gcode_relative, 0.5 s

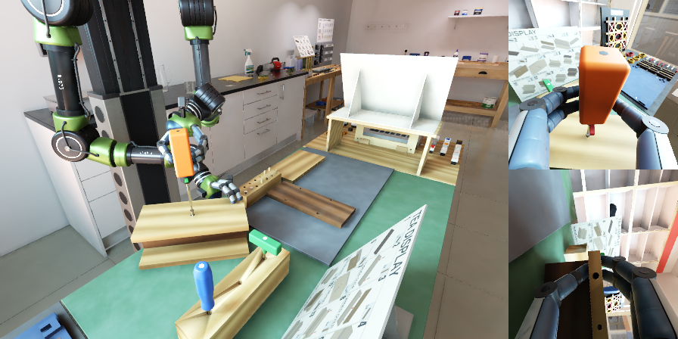R 496 -73 95, 99 -16 0, 0 0 100, 8, tips 0 -9 144, 12 16 146, -12 16 146. L 446 -189 271, 68 -63 -38, -68 -73 0, 35, tips 0 28 145, 12 -24 144, -12 -24 144. Base. Camera 932 -538 534, -55 70 -46, 79 61 -1

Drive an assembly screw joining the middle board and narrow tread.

T1 G91 G1 X0.0 Y0.0 Z0.0 A0.0 B0.0 C0.0 S0.0
T2 G91 G1 X0.0 Y0.6 Z0.0 A0.0 B0.0 C0.0 S19.7
